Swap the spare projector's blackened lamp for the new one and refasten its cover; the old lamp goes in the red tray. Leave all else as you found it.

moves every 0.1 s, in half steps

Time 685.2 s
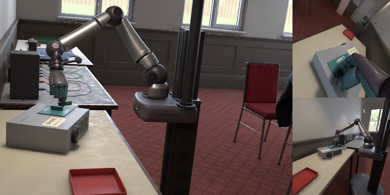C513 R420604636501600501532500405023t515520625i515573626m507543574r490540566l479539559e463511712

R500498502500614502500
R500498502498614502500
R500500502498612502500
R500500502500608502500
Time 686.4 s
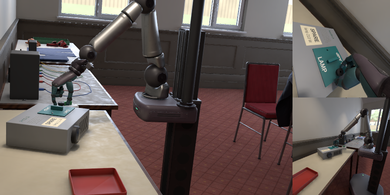C513 R420604636501600500413501451023t515520625i515573626m507543574r490540566l479539559e498492685

R500496502500548500500
R500498502500550502500e543508434
R500498502500552502500
R500500502500552502500t500506500i500494500
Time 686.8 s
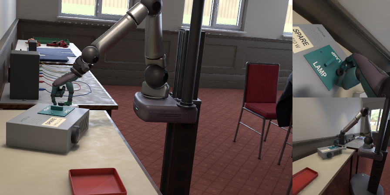C513 R420604636500600500402501481023t515521625i515573626m507543574r490540566l479539559e505493674

R500498502500540502500
Rt500506500i500493500
Rt499506500i500493500
Rt499505500i500493500
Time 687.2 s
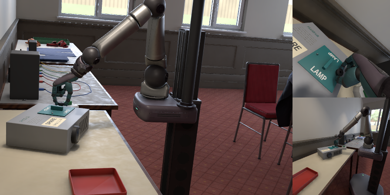C513 R419604636500600501400500495012t515528625i515566626m507543574r490540566l479539559e509495667

Rt500503499i500499499
Rt501507498i501491498r500500499
Rt501513496i502485495m500500497r500500497l500500498
Rt501517494i503480493l501500497
R502500502498484500500m500500497r500500497
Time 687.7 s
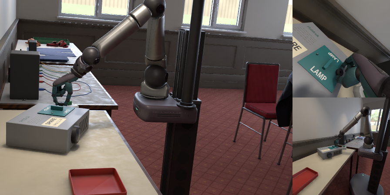C513 R419604636500600501400500494009t515529624i515564626m507544571r491540563l479539557e509495667

R502500502500464498500t502517495m500500497r500500497l501501497
R502498502500452498500i503482494m500500497
R502498502500450500500m500500497r499500497l500500498
R502498502498450500500m500500497r499500497l500500498e460490564
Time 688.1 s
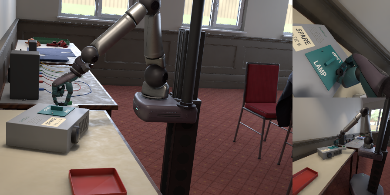C513 R419604636500600501405501470009t516530624i515564625m507544568r490540560l479540554e504493676

R502498502498452500500
R502498502498452500500m500500497r500501498l500501498
R502498502500452500500
R502498502500450500500e450506576
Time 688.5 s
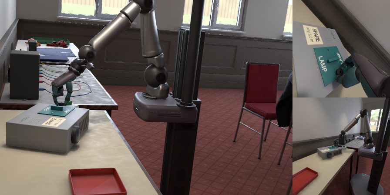C513 R419604636500600501417501445009t516530624i515564625m507544565r490541557l479541552e497492687

R502498502500448500500m500501498r500501499l500501499
R502498502498448500500e455512565
R502498502498442500500
R504498501498422500500r500501499
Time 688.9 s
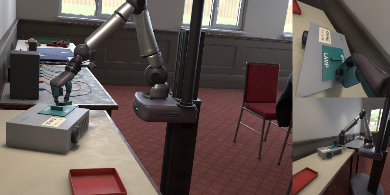C513 R419604636500600501437501422010t515530624i515564625m507545563r490542557l478542551e489494698

R504498501500402500500
R502496502498388500500
R502498502498382500500e401566562
R503498504498380500500
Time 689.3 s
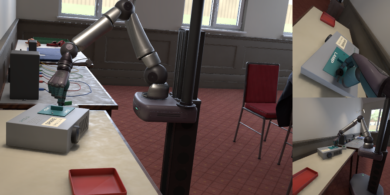C513 R419604636500600500495500400010t515530624i515564625m507545563r490542556l478542551e475502712

R503498504500380500500
R503498504500380498500
R503500504500386498500
R503500504500404498500
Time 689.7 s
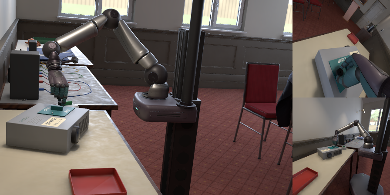C513 R419604636500600500559500419010t515530624i515564625m507545563r490542556l478542551e459515713

R503500504502424500500
R505498503502444500500
R505498503502456500500
R503498504502462500500
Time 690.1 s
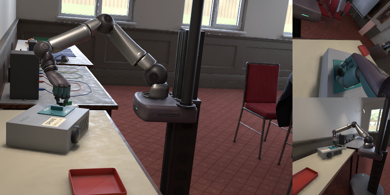C513 R419604636500600500583500443010t514529624i515564625m507545563r490542556l478542551e452521709

R503496504500466500500
R503494504
R503492504
hold
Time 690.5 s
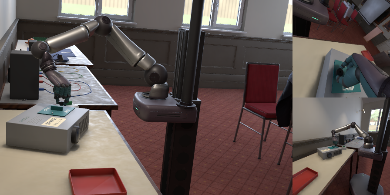C513 R420603636500600500589500454010t515529624i515564625m507545563r490542556l478542551e450523707

hold
hold
R504484501
R510474500
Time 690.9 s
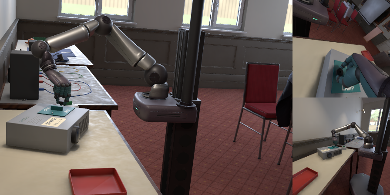C513 R420602636500600500589500454010t515529624i515564625m507545563r490542556l478542551e451523706

R520470499500504500500
R532478496500512500500
R542488495500530500500
R550492493500546500500
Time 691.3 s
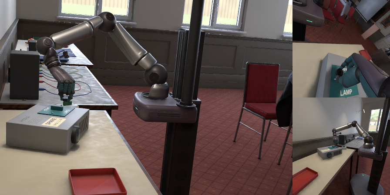C513 R425599635500600500584500446010t516529624i515564625m507545563r490542556l478542551e454519708

R559496492500564500500
R565498491500572500500
R563502491500574500500
R557508492498566500500
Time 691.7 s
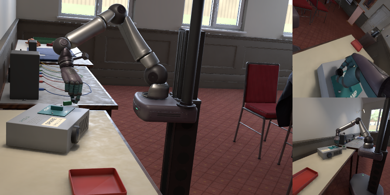C513 R435599633500600501556501417010t516529624i515564625m507545563r490542556l478542551e466508713

R546512494498550500500
R536514496498534500500
R526518497
R522524498500508500500
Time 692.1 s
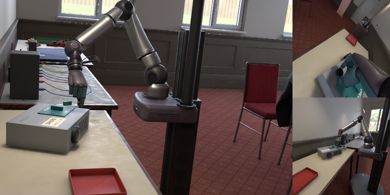C513 R440601632500600500540500408010t516529624i515564625m507545563r490542556l478542551e474503714

R516528499
R512528500t501513496i502486496
R506520501t501504499i501495499
Rt500499500i500501500
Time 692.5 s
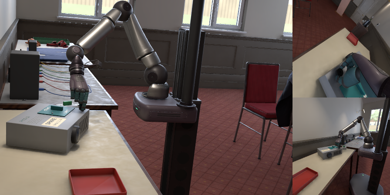C513 R442606632500600500539500408011t516528624i515565626m507545563r490542556l478542551e473504713

Rt500497500i500503500
Rt500495500i500505500
Rt499492500i500509500m500499505r500500503l500499501
Rt499494500i500506500m500498507r500499504l501498505
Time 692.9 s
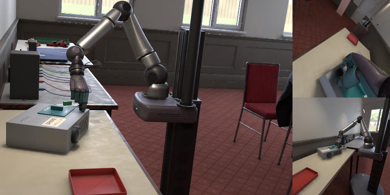C513 R442606632500600500539500408021t515522624i515572626m507544566r490542558l478541552e472504713

Rm500498507r500500505l500499504
Rm499500506r500499504l500499502
Rr500500503l500500502
Rm500501503
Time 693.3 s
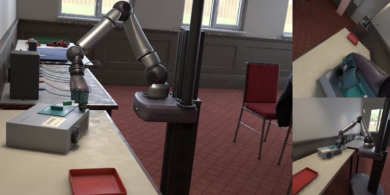C513 R442606632500600500539500408024t515520624i515574626m506543573r490541563l478540556e472504713

Rr500500502
Rl500500502
Rr500500502
Rr500499502
Rl501500501
hold
R500490500
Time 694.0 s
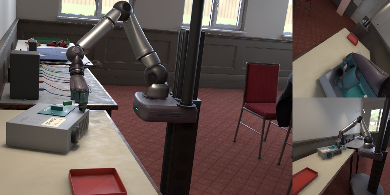C513 R442606632500600500539500408024t515520624i515574626m507543574r490540566l479540559e472504713

R500472502498500500500l500499501
R494458499
R483452495
R470458489500506498500t500505500i500494500
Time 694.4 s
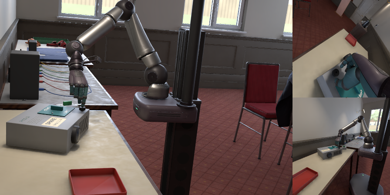C513 R440600631500600500539500408024t515520624i515574626m507543574r490540566l479539560e475503714

R461468485500518498500
R448480481500534500500t500501500i500498500
R435488477500552500500t501506499i501494499m500500499r500500499l500501499
R424492475500560500500t500502500i500499500m499500500r499500500l501500500
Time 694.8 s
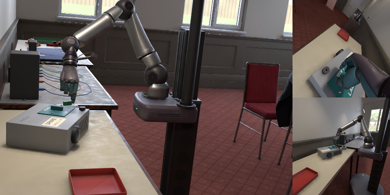C513 R431597628501600500519500402014t515526624i516567625m507543574r490540566l479539559e475502711

R422496473500562500500t500501500
R433502475498552500500m500500501
R446508479498538502500
R461518487500522502500
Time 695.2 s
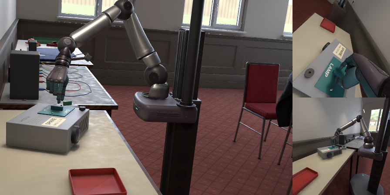C513 R420597624501600499491499400015t515525624i515568626m506543574r490540566l479539560e474502706

R476528492500510502500
R489534498
R498538500
R502532502t500505500i500494500
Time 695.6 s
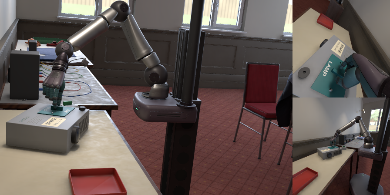C513 R418603623500600500488500401015t515526624i515568626m506543574r490540566l479539560e470505705

hold
Ri500493499
Rt500504500i501493500
hold
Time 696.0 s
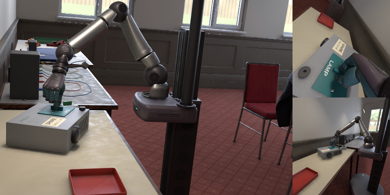C513 R418605623500600500488500401006t515531624i516560626m506543574r490540566l479539560e469505705

Rt500504500i501495500
Rt500504500i501493499
Rt499500500i500497499
Rt500504499i501494498m500500499r500500499l500500499
Rt501509497i502490496m500500497r500500497l500500498
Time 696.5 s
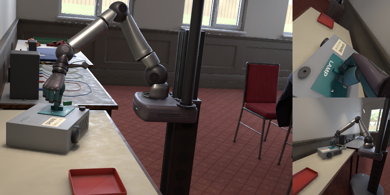C513 R418605623500600500488500401002t515533625i516557626m506543574r490540566l479539560e469505705

Rt501511496i502488495l501500497
Rm500500497r500500497
Rt501511497i501487496m500500497r500500497l501501497
Rm500500497
Rm500500497r500500497l500500498
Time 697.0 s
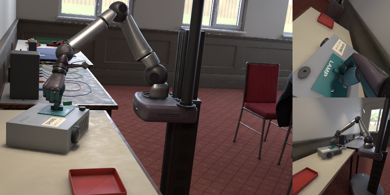C513 R418605623500600500488500401001t515534624i516556626m506544569r490540561l479540555e469506705

Rm500500497r500501497l500500498
hold
Rm500500497r500501497l500501498
R501496504
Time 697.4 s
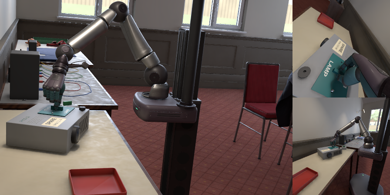C513 R418605623500600500488500401001t515534624i516556626m507544566r490541558l478540553e469505705

R500480502
R500464502m500501498r500501499l500501499
R501452496
R499452484
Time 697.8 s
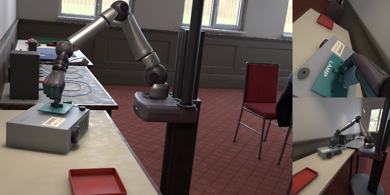C513 R418601623500600500488500401001t515534624i516556626m507545563r490542556l478541551e471504705

R496462454r500502499
R493474424
R489484392
R488492376
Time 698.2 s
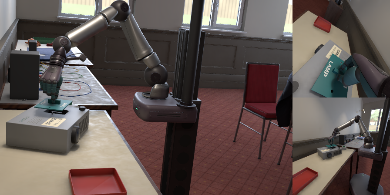C513 R416596612500600500488500401001t515534624i516556626m507545563r490543556l478541551e469505698

R489500380
R492506398500502502500
R493514426
R497520450
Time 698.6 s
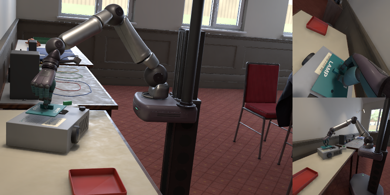C513 R414597594500600500488500401001t515534624i516556626m507545563r490543556l478541551e464509685

R497526472
R499532484
R501534492
R502532498t501508498i502491497
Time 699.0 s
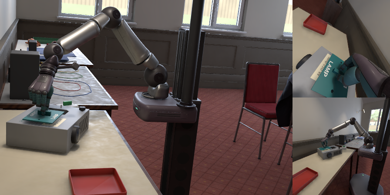C513 R413602590500600500487500401001t515534624i516556626m507545563r490543556l478541551e461513682

R502522502t500503499i500497499
Rt500499500i500501500
Rt500497500i499503500
Rt500495500i499505500
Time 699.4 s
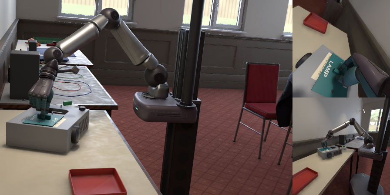C513 R413605590500600500487500401004t515532624i516557626m507545563r490543556l478541551e460514682

Rt500489500i499514499m500498503r500498504l500499501
Rt500494500i499511499m500497505r500499503l501498505
Rt501498500i500506500m500499507r500498507l500499504
Rr500499504l500499503
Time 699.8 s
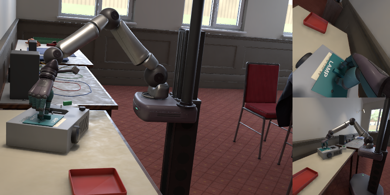C513 R413605590500600500487500401017t515524624i515569625m507542568r490542560l478540555e460514682

Rt500501500i500499500m500500503r500500504l500500502
Rm500500502r500500502
Rm500500502r500500502l501500502
Rm500500502r500500502
Rr500500502l500500502
Rm499501502r500499501l500500502
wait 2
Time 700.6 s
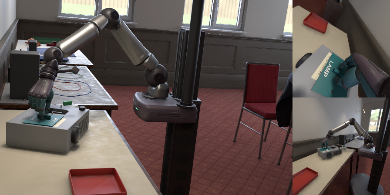C513 R413605590500600500487500401016t515525624i515569625m506543574r490540566l478539560e460514682

R500480502500500498500
R501464504
R503454516
R506458533t500501500i500499500
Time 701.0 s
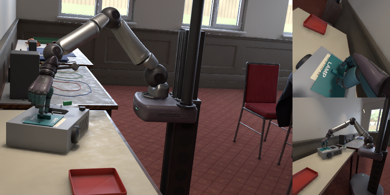C513 R413601590500600500487500401016t515525624i515569625m506543574r490540566l478539560e461512682

R509468565t500505499i500495499m500500499l500500499
R513478597t500503500i500497500m500501500l501500500
R516488623t500504499i500496499
R518496635t500499500i500501500m500500501e543464582
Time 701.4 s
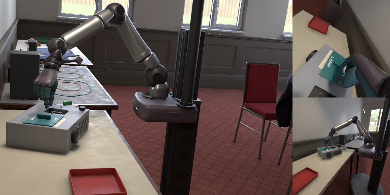C513 R415597603500600500487500401011t515529624i515565625m506544574r490540566l479539560e466507693

R515506621t500503499i500496499m501500500l500500499
R513516597t501507499i501493499m500500497r500500497l500500498
R509528565t501510498i501490498m500500497l500500497
R507540541t500497501i500503501m500500501r500500501l500500501
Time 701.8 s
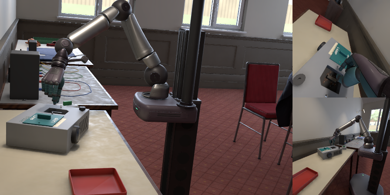C513 R417599621500600500487500401001t516535623i516559624m506544571r490540564l479539558e472503703

R506550521i499507502
R504554511m500500502
R501552506
R501546504
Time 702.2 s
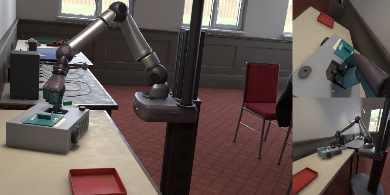C513 R418607623501600500487500401010t515529624i515565626m506544574r490540566l479539560e468506704

R502530502
hold
hold
Rt499505500i500494500
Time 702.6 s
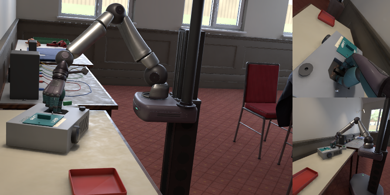C513 R418611623501600500487500401011t515529624i515565626m506544574r490540566l479539560e465508704

hold
Rt500505500i501493500
Rt500504500i501493500
Rt500504500i500499499
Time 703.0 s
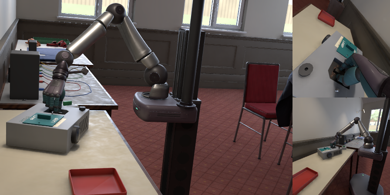C513 R418611623501600500487500401002t515534624i516559626m506544574r490540566l479539560e465508704

Rt500501500i500496499
R500500502t501505498i501492497r500500499l500500499
Rt501509497i502487496m500500497r500500497l500500497
Rt501511496i502486495
Rm500500497r500500497l501500497
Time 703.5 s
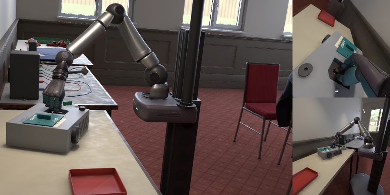C513 R418612623501600500487500401000t515535624i516557626m506544571r490540563l479539557e465508704

Rm500500497r500500497
Rm500500497l501501498
Rm500500497r500500497l500500498
hold
Rm500500497r500501497l500500498
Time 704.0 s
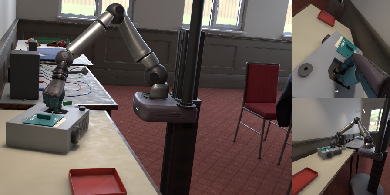C513 R418612623501600500487500401000t515535624i516557626m507544567r491540559l479540554e465508704

R502490502
R503474504500500502500
R502452502m500500497r499501499l500501499
R503432504
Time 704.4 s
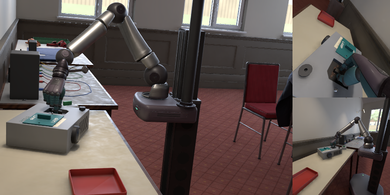C513 R418609623500600500487500401001t515535624i516557626m507544565r490541557l479540552e467506704

R502412502
R501398504m500501499r500501499l500501499
R504394499
R505404495
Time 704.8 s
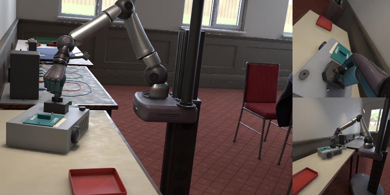C513 R418593623500600500487500401001t515535624i516557626m507545562r490542556l478542551e476501704

R516424475
R531446444
R547466410500502500500
R562482381500504500500
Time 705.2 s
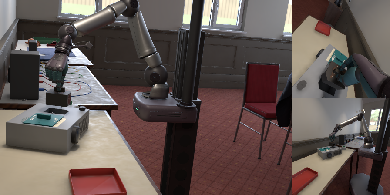C513 R422583616500600500487500401001t515535624i516557626m507545562r490542556l478542551e480498700

R570492366500506500500
R574498357498506500500
R574502357498508500500
R576504357498508500500
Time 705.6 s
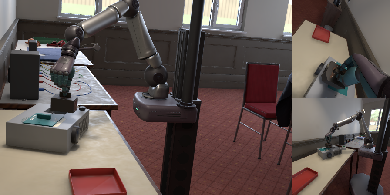C513 R433583592500600500484500401001t515535624i516557626m507545562r490542556l478542551e480499688

R576502357498508500500
R576502357498506500500
R576500357498506502500
R576502357500506502500
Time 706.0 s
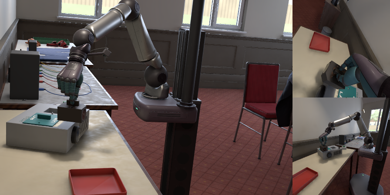C513 R445584568500600500480500402001t515535624i516557626m507545562r490542556l478542551e481502672

R578502356500508500500
R576502357498508500500
R576502357498508500500
R576502357498506502500
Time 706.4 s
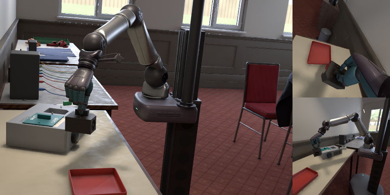C513 R457585543500600500475500403001t515535624i516557626m507545562r490542556l478542551e486509653

R577504359498506502500
R575510361498506500500
R569520372498506500500
R560536390
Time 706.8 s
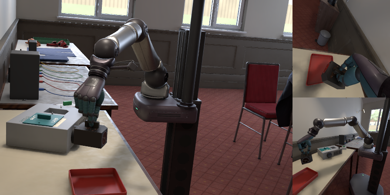C513 R468587519500600501472501404001t515535624i516557626m507545562r490542556l478542551e492524633

R546554417498504500500
R529574448
R516582473
R506574491
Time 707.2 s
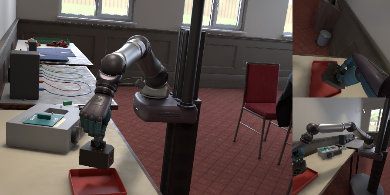C513 R474598508500600500471500404001t515535624i516557626m507545562r490542556l478542551e496538622

R504552497
R502526502
hold
R501500504
